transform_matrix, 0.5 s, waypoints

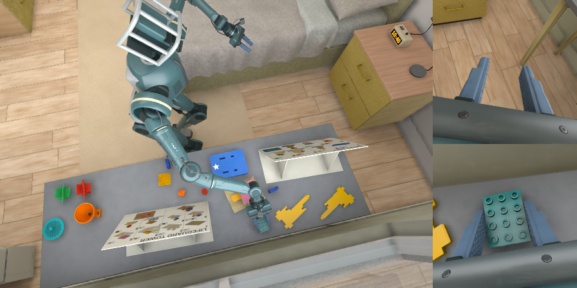R 597 -624 21, 31 -66 -68, -90 -43 0, 48. L 462 319 178, 80 -17 -57, -20 -98 1, 39. Base. Camera 403 -700 1256, -6 36 -93, 99 11 -2
right matrix: 0.297 -0.902 0.313 0.597 -0.613 -0.432 -0.662 -0.624 0.732 0.004 -0.681 0.021; gripper: 0.048
left matrix: 0.562 -0.205 0.801 0.462 -0.111 -0.979 -0.172 0.319 0.819 0.008 -0.573 0.178; gripper: 0.039
base: 0.000 0.000 0.000

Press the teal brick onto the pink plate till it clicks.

right matrix: 0.297 -0.902 0.314 0.598 -0.613 -0.432 -0.661 -0.623 0.732 0.004 -0.681 0.031; gripper: 0.034
